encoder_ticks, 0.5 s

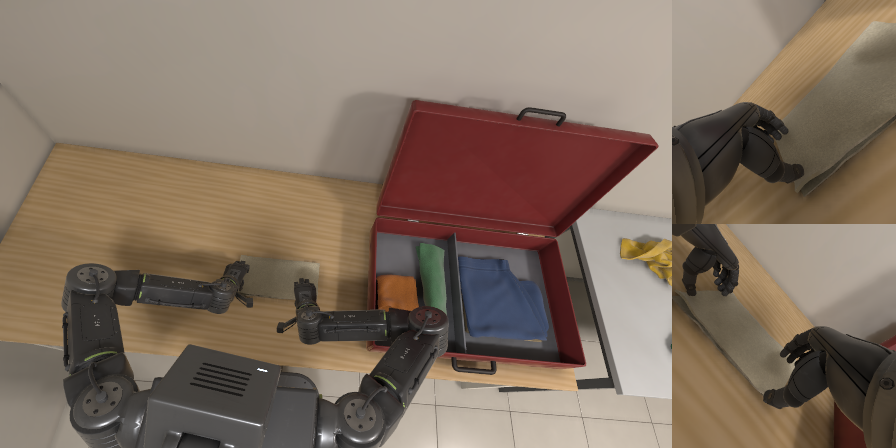R joints 61 43 -107 129 3 -75 94, 398 -83 877, 13 3 -99, 97 21 14, 50, tips 12 8 104, 17 71 105, 3 71 105, -11 71 102, -23 73 92. L joints 66 39 -113 112 10 -64 100, 454 108 824, 7 -1 -100, -99 10 -7, 46, tips 13 -10 104, 17 -69 105, 3 -69 105, -11 -69 102, -23 -71 92. Torso joints 788. Base. Camera 112 -88 1965, 45 -7 -89, 7 -99 12
2746,2541,826,3516,2081,1196,3116,50,12,8,104,17,71,105,3,71,105,-11,71,102,-23,73,92,2802,2496,762,3325,2156,1321,3183,46,13,-10,104,17,-69,105,3,-69,105,-11,-69,102,-23,-71,92,788,0,0,2048

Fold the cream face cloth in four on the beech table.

2822,2545,808,3457,2185,1393,2958,60,12,3,104,17,76,105,3,76,105,-11,76,102,-23,76,91,2880,2598,754,3412,2241,1375,3084,49,13,-8,104,17,-71,105,3,-71,105,-11,-71,102,-23,-73,92,788,0,0,2048
